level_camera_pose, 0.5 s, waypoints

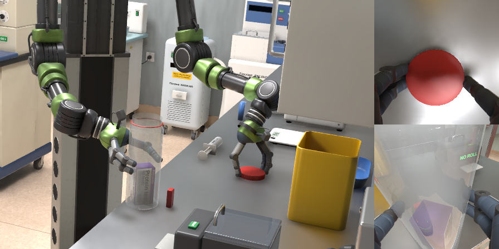R -70 559 1502, 70 35 -62, -67 0 -75, 79, tips 0 -53 145, 12 42 146, -12 43 147. L 247 657 1770, 9 98 -15, -90 2 -43, 73, tips 0 44 145, 12 -46 147, -12 -46 146. Camera 1575, 2 29 96, 100 -8 0
R483640626570535438433500425079t500500500i500500500m500500500 L562664693509598485410502457073t500500500i500500500m500500500

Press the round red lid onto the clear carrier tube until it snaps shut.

R483640626570535438433500425064t500513500i500490500m500491500 L560658691508599485410501457058t500469493i500529496m500527496
